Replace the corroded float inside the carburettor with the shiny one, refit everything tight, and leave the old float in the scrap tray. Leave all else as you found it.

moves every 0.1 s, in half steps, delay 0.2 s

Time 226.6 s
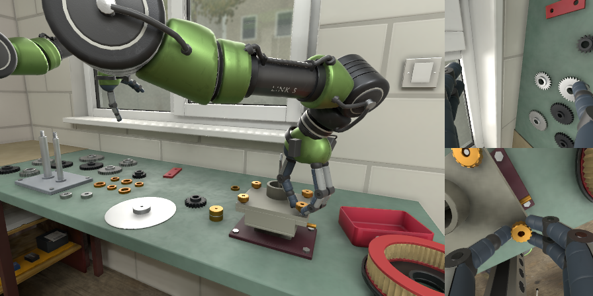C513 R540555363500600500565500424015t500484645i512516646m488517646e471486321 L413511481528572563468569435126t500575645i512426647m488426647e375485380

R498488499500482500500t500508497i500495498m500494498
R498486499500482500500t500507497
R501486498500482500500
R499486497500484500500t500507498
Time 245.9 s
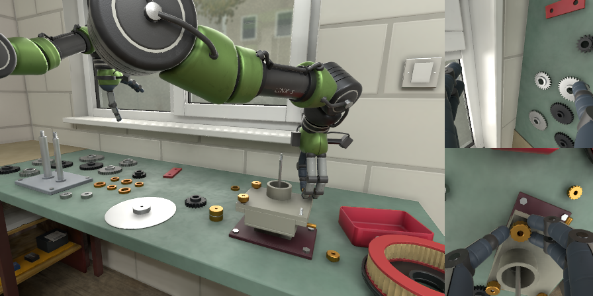C513 R550556385500600500501500400020t500481646i512518647m488518647e477486324 L413511481528572563468569435126t500575645i512426647m488426647e375485380

Rt500505498i500496498m500496498
Rt500509496i500493497m500493497
R500498500502496501500t500511496i500492497m500491497
R499498497500478500500
R499496497500458500500i500492497
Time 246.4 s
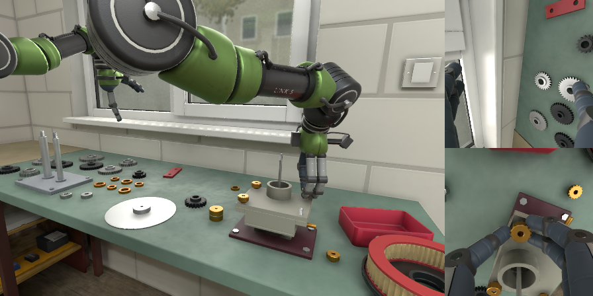C513 R550556385500600500501500400016t500483645i512516646m488516647e476486324 L413511481528572563468569435126t500575645i512426647m488426647e375485380

R499494497500450500500
R501494498500452500500
R501490498500462500500
R500488500500470500500
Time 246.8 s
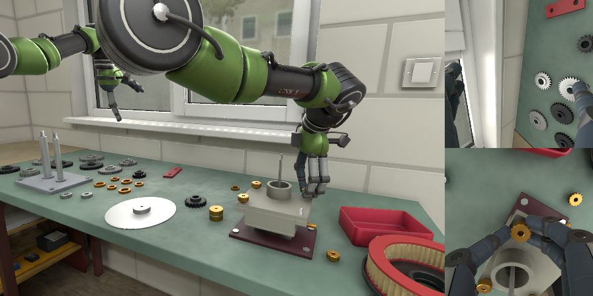C513 R550556385500600500521500402015t500483645i512516646m488515646e480486326 L413511481528572563468569435126t500575645i512426647m488426647e375485380

R500486500500476500500
R501482498500480500500
R501480498501482498500
R501478498501482498500
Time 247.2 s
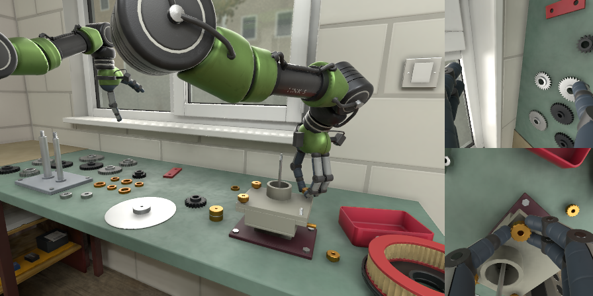C513 R550556385500600500537500407015t500483645i512516646m488515647e482485327 L413511481528572563468569435126t500575645i512426647m488426647e375485380

R500480500500482500500
R500482500500484500500
Rt500504499i500496499
hold
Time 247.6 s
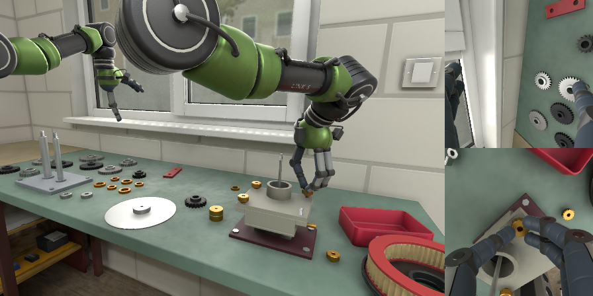C513 R550553384501600500546500411006t500489643i512512645m488513646e483485328 L413511481528572563468569435126t500575645i512426647m488426647e375485380

Rt500502500i500497500m500496499
Rt500496504i500503503m500502503
Rt500498504i500501503m500500503
Rt500499503i500500502m500500502
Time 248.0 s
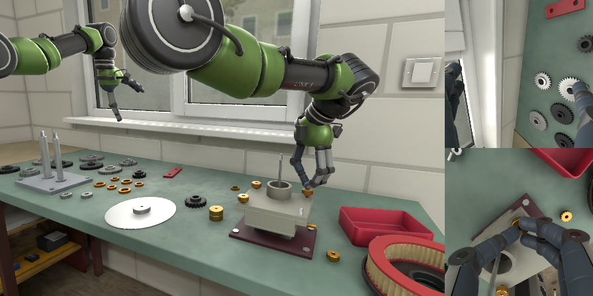C513 R550552385500600500550500413000t500493643i512508644m488507644e484485328 L413511481528572563468569435126t500575645i512426647m488426647e375485380

Rt500503501i500497501m500496501
Rt500504500i500495500m500495500
R498498499500504500500t500492500i500506500m500507500
R498496499500512500500t500483500i500516500m500517500
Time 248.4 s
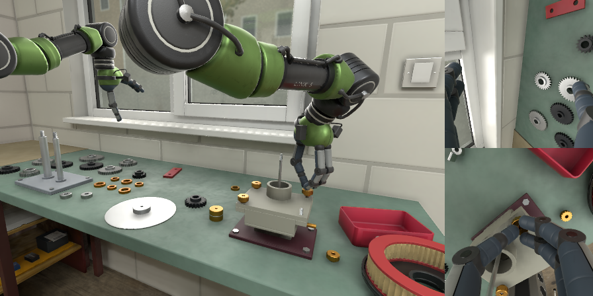C513 R550552385500600500550500413000t500492646i512508647m488507647e484485328 L413511481528572563468569435126t500575645i512426647m488426647e375485380

R498494499500520500500t500481500i500519500m500520500
R499494497500526500500i500514500
R499494497500526500500
hold
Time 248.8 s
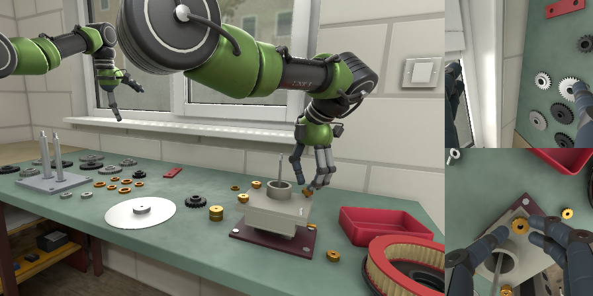C513 R550551385500600500544500410027t500477646i512521647m488521647e483485328 L413511481528572563468569435126t500575645i512426647m488426647e375485380

hold
R498498499
hold
hold
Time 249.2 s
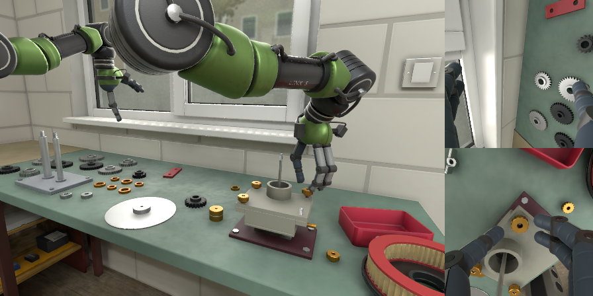C513 R550551384500600500535500406035t500473646i512526647m488526647e481485327 L413511481528572563468569435126t500575645i512426647m488426647e375485380

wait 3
R498508499
R498518499
R498526499
R499526497
R499518497
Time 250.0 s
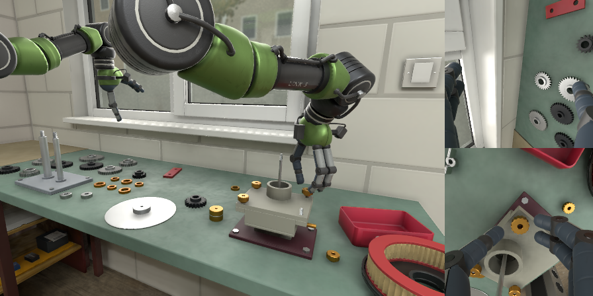C513 R550552384500600500535500406035t500473646i512526647m488526647e481485327 L413511481528572563468569435126t500575645i512426647m488426647e375485380

hold
hold
hold
hold
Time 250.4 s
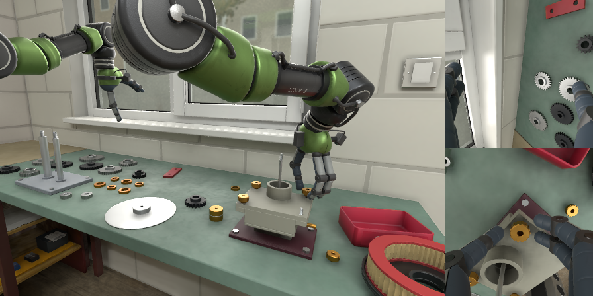C513 R550556384500600500535500406035t500473646i512526647m488526647e482485327 L413511481528572563468569435126t500575645i512426647m488426647e375485380

hold
hold
R496498498
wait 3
Rt500502500i500499500m500498500
R498500499t500501500i500498500
R499502497
R502502488
R505502475
R494500462
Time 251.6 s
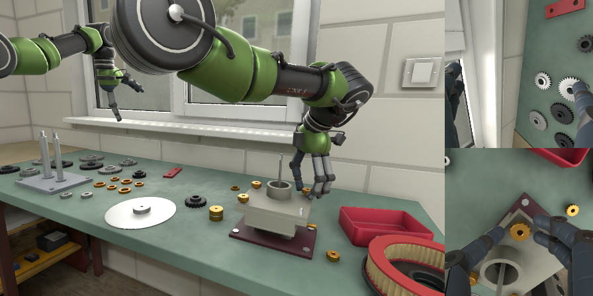C513 R550556384500600500535500406033t500475646i512524647m488524647e482485327 L413511481528572563468569435126t500575645i512426647m488426647e375485380

R483498456
R484498450500502500500t500503499
R499500447
R526498457t500508498
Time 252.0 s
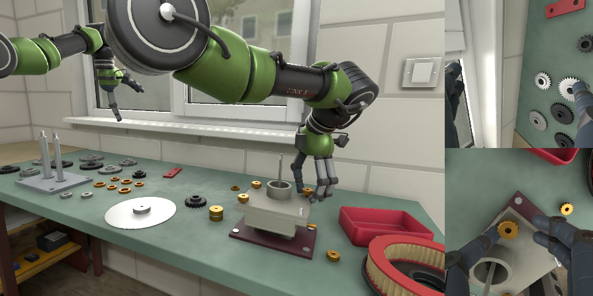C513 R549556379500600500535500406038t500469647i512524647m488524647e478486324 L413512482528572563468569435126t500575645i512426647m488426647e375485380

R545498472t500507498
R550500500
R545500522
R523500540t500499501
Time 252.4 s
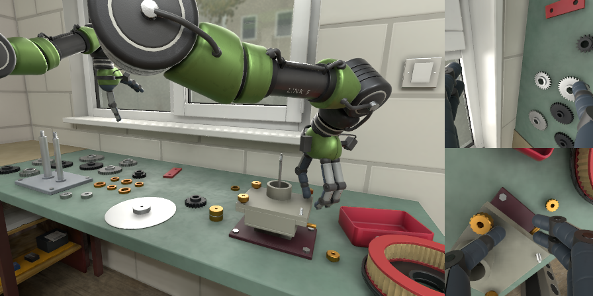C513 R551556373500600500535500406031t500476645i512524647m488524647e479486324 L413511481528572563468569435126t500575645i512426647m488426647e375485380

R499498547t500497501
R473496537t500496502
R452498521t500495501
R446498495t500496501
